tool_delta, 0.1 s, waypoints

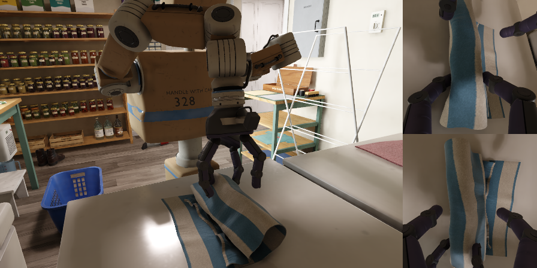R 53 240 427, 4 98 -21, -94 -3 -34, 81, tips 0 -49 146, 0 48 147. L 34 271 503, -14 68 -72, -82 -48 -29, 33, tips 0 24 146, 0 -25 147. Base. Camera 332, -1 30 95, 100 3 0

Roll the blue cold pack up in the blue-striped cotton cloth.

R502496500497500499501t500500500 L498500500501500501485t500486495i500522492 B500500500
